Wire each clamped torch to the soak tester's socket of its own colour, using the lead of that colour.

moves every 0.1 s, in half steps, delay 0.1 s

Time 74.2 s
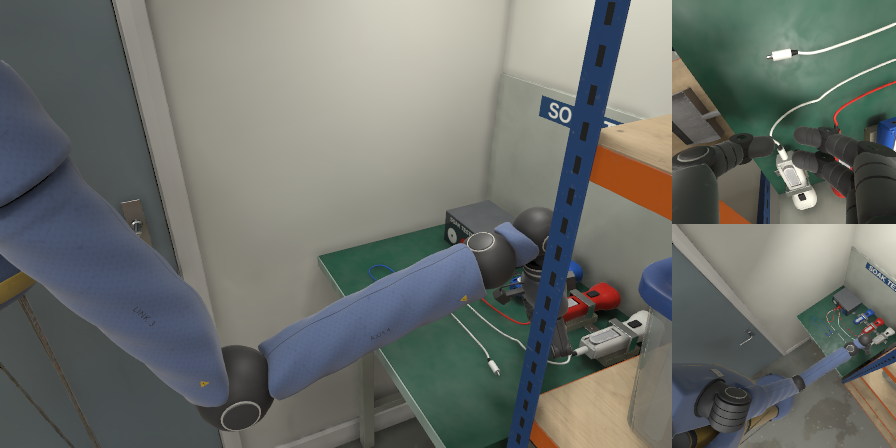C531 R595669422529595512506485599020t500478659i515520660m485520660e459643375

R454500507526560495500
R454500507524560503500
R454504507521560513500
R458504507515558521500
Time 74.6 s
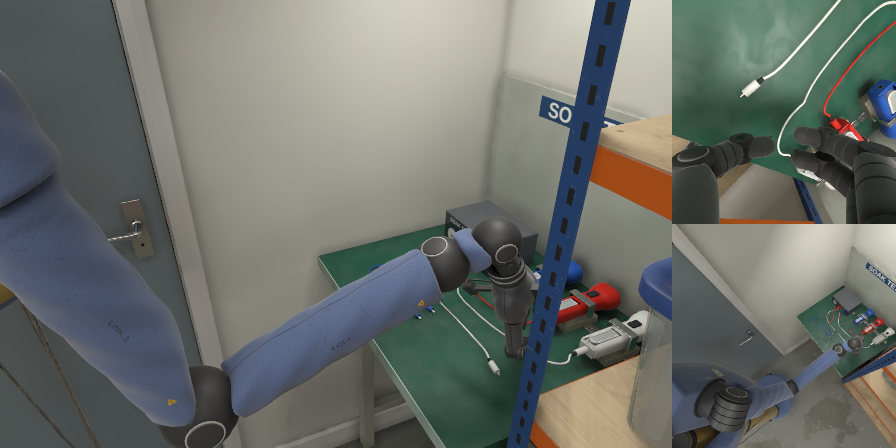C531 R586670424537592514548468582020t500478659i515520660m485521660e446648371

R460506508510556530500
R462508508505554536500
R463512507501554539500
R465520507498554536500
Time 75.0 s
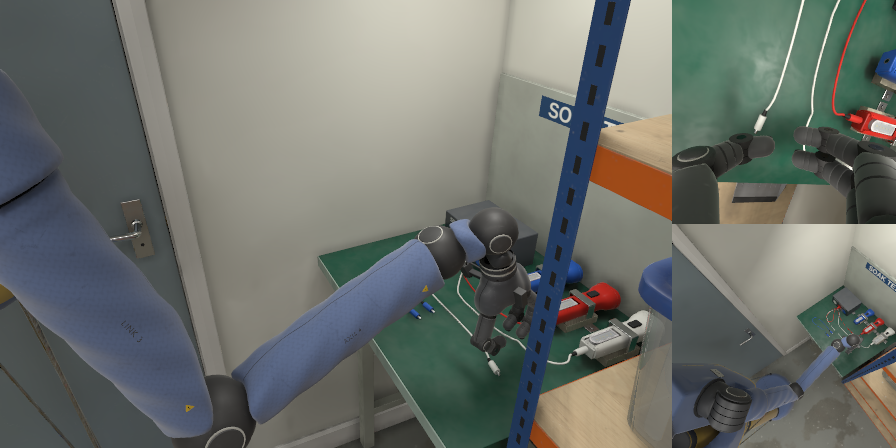C531 R578673425521598508583478552020t500478659i515520660m485521660e453646364

R469532507494546530500e555478498
R474540505494536526500e538484507
R484538502498522516500e517492518
R493528501500508506500e501498520
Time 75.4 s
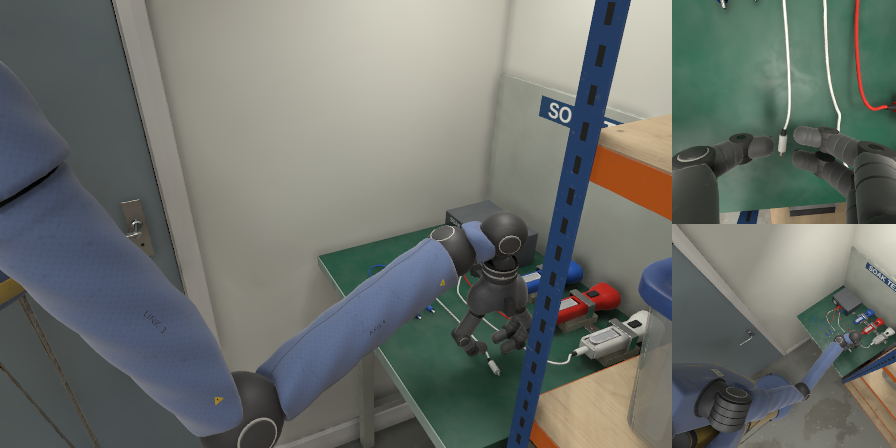C531 R571681426502600501597498523020t500478659i515520660m485521660e464642362

R496512500499502502500
hold
hold
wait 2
R500498500
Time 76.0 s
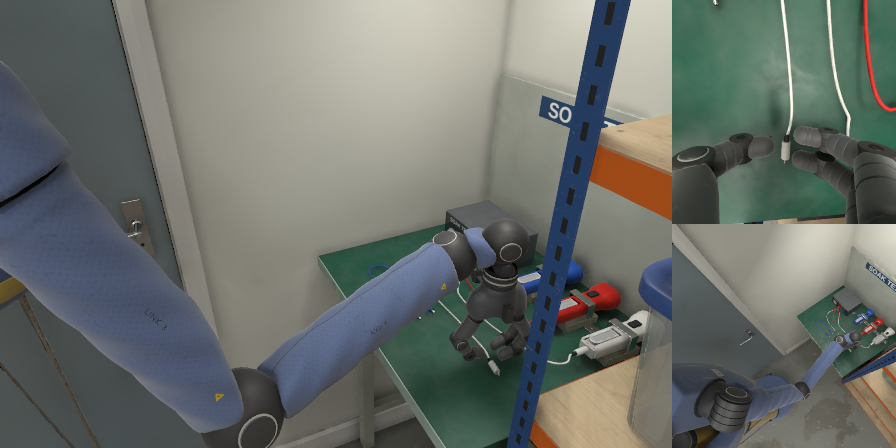C531 R571684427500600500598500521020t500478659i515520660m485521660e464642363

hold
hold
R498496499
R500498500
R502502501
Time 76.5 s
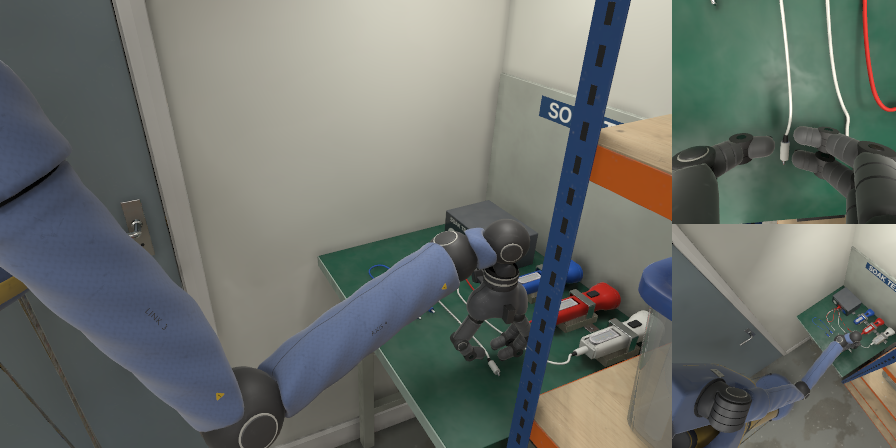C531 R571684427500600500598500521020t500478659i515520660m485521660e464642364

R502506501500498500500
R500506500
R500506500
R498506499
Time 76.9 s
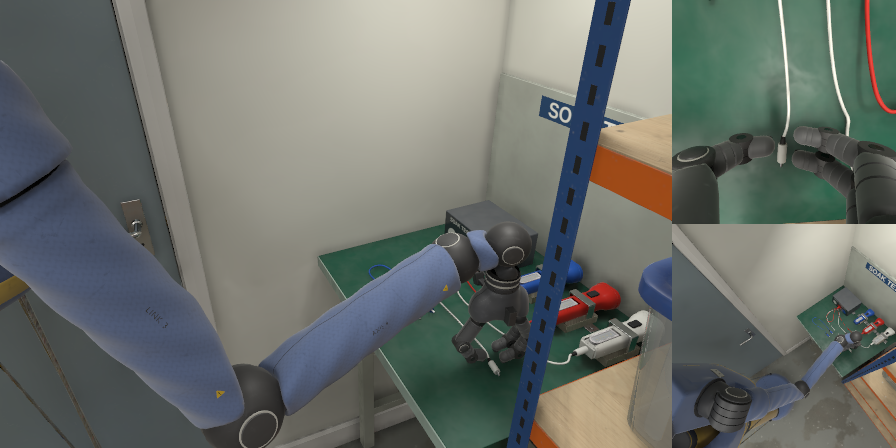C531 R572686427500600500598500522020t500478659i515520660m485521660e464642365

R498506499
R498506499
R498506499
R498504499
